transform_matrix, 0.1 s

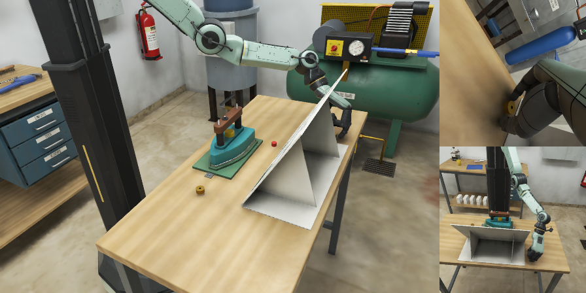R 768 29 840, -9 -38 -92, 98 -22 0, 22, tips 20 28 148, 20 84 150, 8 53 89, -14 48 80. Base. Camera 612 -1001 1433, -20 82 -54, 98 20 -7
matrix: 0.203 0.975 -0.088 0.768 0.898 -0.221 -0.381 0.029 -0.391 -0.002 -0.921 0.840; gripper: 0.022; thumb: 0.020 0.028 0.148; index: 0.020 0.084 0.150; middle: 0.008 0.053 0.089; ring: -0.014 0.048 0.080
base: 0.000 0.000 0.000

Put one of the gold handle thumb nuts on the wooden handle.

matrix: 0.203 0.975 -0.088 0.768 0.898 -0.221 -0.380 0.029 -0.390 -0.002 -0.921 0.840; gripper: 0.021; thumb: 0.020 0.029 0.148; index: 0.020 0.082 0.150; middle: 0.007 0.053 0.090
